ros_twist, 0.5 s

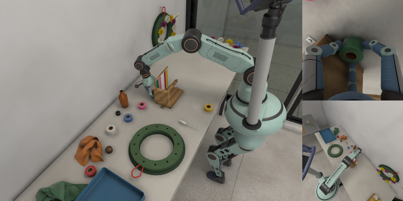R 540 160 881, -24 -7 -97, 44 -90 -5, 51, tips 0 -33 146, 28 16 146, -30 17 146. Base. Camera -64 995 1805, 44 -57 -69, -84 -53 -9

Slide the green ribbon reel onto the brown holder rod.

twist: {linear: {x: 0.015, y: -0.030, z: 0.124}, angular: {x: 0.11, y: -0.11, z: 0.12}}
gripper: {position: 0.036}
thumb: {thumb_x: 0.000, thumb_y: 0.000, thumb_z: 0.000}
index: {index_x: 0.000, index_y: 0.000, index_z: 0.000}
middle: {middle_x: 0.000, middle_y: 0.000, middle_z: 0.000}
cmd_vel: {linear: {x: 0.000, y: 0.000}, angular: {z: 0.000}}
